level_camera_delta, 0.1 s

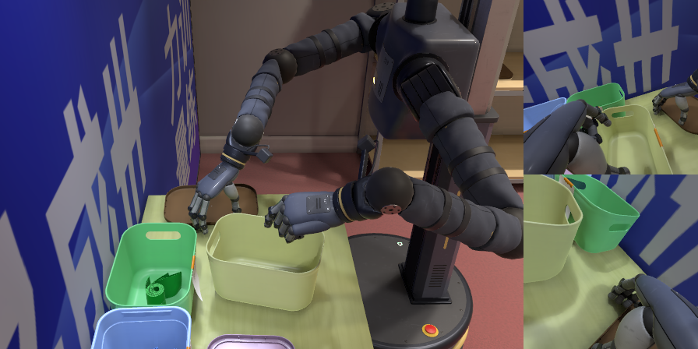R -92 796 975, 9 98 -18, -85 -2 -53, 68, tips 14 5 125, 21 88 126, 4 89 125, -12 90 122, -27 92 108. L 58 636 771, -22 88 43, 98 20 8, 44, tips 15 -7 125, 15 -89 126, 6 -43 74, -10 -40 66, -21 -39 59. Camera 814, 0 56 83, 100 -1 0

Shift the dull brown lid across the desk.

R497488502500498499496t501505500i500497500m500498500r500498500l500497501 L521496482512491504499t500498499i500500499m500500500r500500501l500500500
